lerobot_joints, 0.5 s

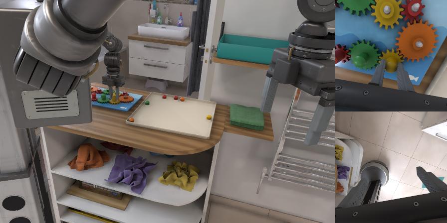R joints -30 137 33 101 -74 37 132, 475 -438 414, 0 0 -100, 0 -100 0, 110. L joints 81 93 -116 121 -58 -17 -7, 248 536 54, 0 0 -100, 87 -50 0, 25. Torso joints 792. Base. Camera 140 -755 619, 28 85 -45, 96 -28 6
{"right_j1.pos": -29.9, "right_j2.pos": 137.2, "right_j3.pos": 33.2, "right_j4.pos": 101.0, "right_j5.pos": -74.3, "right_j6.pos": 37.3, "right_j7.pos": 132.1, "right_grip.pos": 100, "left_j1.pos": 80.6, "left_j2.pos": 92.8, "left_j3.pos": -116.2, "left_j4.pos": 120.7, "left_j5.pos": -58.1, "left_j6.pos": -17.1, "left_j7.pos": -7.0, "left_grip.pos": 23, "t1.pos": 791.7, "forward.pos": 0.0, "left.pos": 0.0, "turn_left.pos": 0.0}

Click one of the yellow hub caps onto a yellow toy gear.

{"right_j1.pos": -29.8, "right_j2.pos": 137.4, "right_j3.pos": 33.2, "right_j4.pos": 100.9, "right_j5.pos": -74.4, "right_j6.pos": 37.5, "right_j7.pos": 132.0, "right_grip.pos": 100, "left_j1.pos": 80.2, "left_j2.pos": 92.7, "left_j3.pos": -116.2, "left_j4.pos": 120.6, "left_j5.pos": -57.6, "left_j6.pos": -17.1, "left_j7.pos": -7.1, "left_grip.pos": 11, "t1.pos": 790.5, "forward.pos": 0.0, "left.pos": 0.0, "turn_left.pos": 0.0}
